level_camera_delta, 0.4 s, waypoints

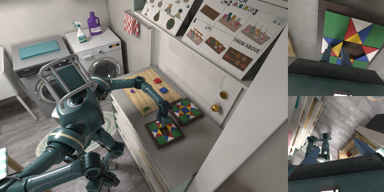R -178 785 240, 0 100 0, -19 0 -98, 110. L 134 1059 741, -1 100 0, 42 0 -91, 29. Base. Camera 1099, 0 72 70, 100 0 0

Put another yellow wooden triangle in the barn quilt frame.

L500499501500500500504 B500500500
